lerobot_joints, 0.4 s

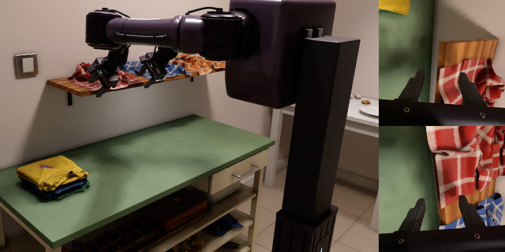R joints 97 23 -112 74 -44 -24 48, 736 -110 1132, 71 0 -71, 71 0 71, 53. L joints 89 29 -99 75 -47 -30 38, 735 133 1133, 70 0 -71, 71 0 70, 55. Torso joints 900. Base. Camera -496 943 1492, 64 -70 -33, -73 -68 4
{"right_j1.pos": 96.8, "right_j2.pos": 22.6, "right_j3.pos": -112.0, "right_j4.pos": 74.0, "right_j5.pos": -44.2, "right_j6.pos": -24.2, "right_j7.pos": 48.3, "right_grip.pos": 49, "left_j1.pos": 89.3, "left_j2.pos": 28.5, "left_j3.pos": -99.4, "left_j4.pos": 75.1, "left_j5.pos": -46.7, "left_j6.pos": -29.7, "left_j7.pos": 38.3, "left_grip.pos": 50, "t1.pos": 899.6, "forward.pos": 0.0, "left.pos": 0.0, "turn_left.pos": 0.0}

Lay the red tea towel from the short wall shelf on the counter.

{"right_j1.pos": 95.0, "right_j2.pos": 21.4, "right_j3.pos": -112.5, "right_j4.pos": 71.3, "right_j5.pos": -42.2, "right_j6.pos": -24.0, "right_j7.pos": 47.1, "right_grip.pos": 49, "left_j1.pos": 87.9, "left_j2.pos": 27.6, "left_j3.pos": -100.1, "left_j4.pos": 72.9, "left_j5.pos": -44.3, "left_j6.pos": -29.4, "left_j7.pos": 36.8, "left_grip.pos": 50, "t1.pos": 899.6, "forward.pos": 0.0, "left.pos": 0.0, "turn_left.pos": 0.0}
